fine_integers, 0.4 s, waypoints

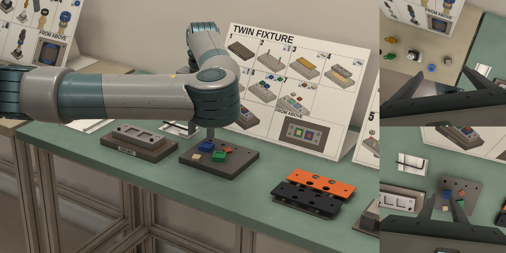R 352 -590 67, -1 1 -100, -35 -94 -1, 44. L 672 36 284, 0 0 -100, 0 -100 0, 128. Camera -1098 -820 817, 88 16 -45, 17 -98 -1
35210,-59026,6718,-30800,5586,125,4426,67173,3633,28391,-31399,2,18,12800

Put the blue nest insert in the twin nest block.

35103,-60559,5725,-31004,4997,114,4426,67185,3654,28366,-31404,1,11,12800
